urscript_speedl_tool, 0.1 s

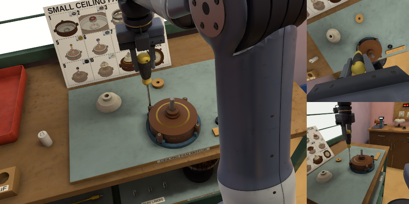R -60 438 543, 0 100 0, 98 0 19, 33. Base. Camera 674, -6 73 68, 100 8 0

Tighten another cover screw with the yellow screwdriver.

speedl(in_tool([0.000, 0.000, 0.000, 0.00, 0.00, 0.00]), a=5)
rq_move(199)
set_base([0.000, 0.000, 0.00])
